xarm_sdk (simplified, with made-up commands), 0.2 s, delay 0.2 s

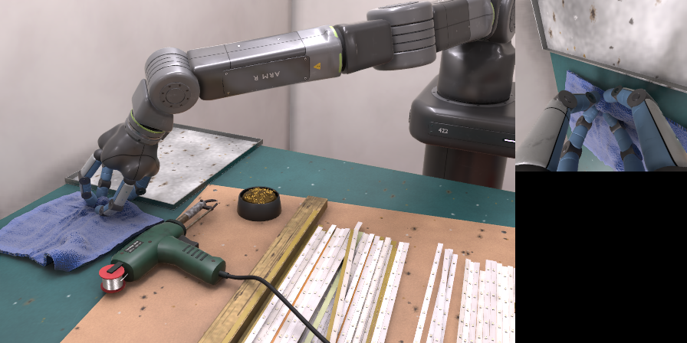R 617 -471 16, 9 -54 -84, 65 67 -36, 16, tips 0 -12 146, 16 0 146, -5 21 146, -16 0 147. Camera 1301 165 472, -81 -42 -41, -46 89 -1
arm.set_servo_cartesian([616.8, -471.3, 16.0, -157.0, 24.4, 145.5])
arm.set_gripper_position(92)
arm.move_thumb(0.0, -11.8, 146.5)
arm.move_index(15.5, -0.1, 146.3)
arm.move_middle(-5.5, 20.5, 146.1)
arm.move_ring(-16.2, -0.1, 146.5)

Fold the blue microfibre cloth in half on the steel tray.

arm.set_servo_cartesian([614.2, -470.4, 32.5, -156.7, 24.0, 145.5])
arm.set_gripper_position(0)
arm.move_thumb(0.0, -4.2, 146.7)
arm.move_index(8.6, -0.1, 146.5)
arm.move_middle(-0.4, 15.5, 146.1)
arm.move_ring(-8.6, -0.1, 146.7)
